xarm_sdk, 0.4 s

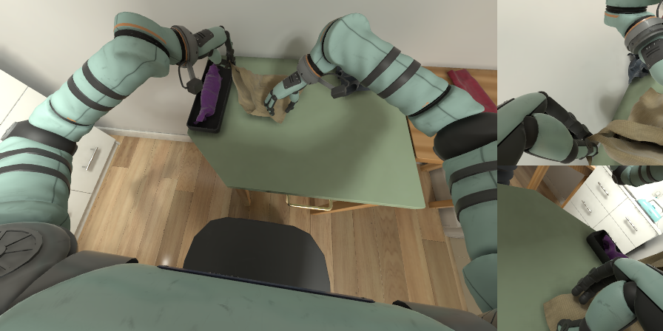R 530 -26 795, -1 0 -100, -22 98 1, 31, tips 13 18 104, 18 62 106, 3 61 105. L 579 115 903, 36 -26 -90, -73 52 -44, 0, tips 13 -32 106, 17 -43 106, 3 -40 106. Base. Camera 208 10 1203, 33 8 -94, 13 -99 -4
right.set_servo_cartesian([530.2, -26.4, 794.9, 179.7, -0.7, -167.5])
right.set_gripper_position(322)
right.move_thumb(12.7, 18.0, 104.1)
right.move_index(17.7, 61.6, 105.7)
right.move_middle(3.5, 60.8, 105.3)
left.set_servo_cartesian([578.7, 114.9, 902.8, -154.0, -0.3, -125.2])
left.set_gripper_position(0)
left.move_thumb(13.2, -31.8, 105.5)
left.move_index(17.0, -42.8, 105.7)
left.move_middle(3.0, -39.6, 105.7)
base.move(0.0, 0.0, 0.0)

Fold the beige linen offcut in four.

right.set_servo_cartesian([531.5, -24.7, 779.7, 179.9, -0.5, -167.2])
right.set_gripper_position(330)
right.move_thumb(12.8, 17.1, 103.9)
right.move_index(17.7, 61.5, 105.7)
right.move_middle(3.5, 61.1, 106.0)
left.set_servo_cartesian([578.8, 115.0, 902.8, -154.0, -0.3, -125.3])
left.set_gripper_position(2)
left.move_thumb(13.9, -49.4, 99.1)
left.move_index(16.5, -32.7, 102.0)
left.move_middle(3.9, -34.1, 102.8)
base.move(0.0, 0.2, 0.0)
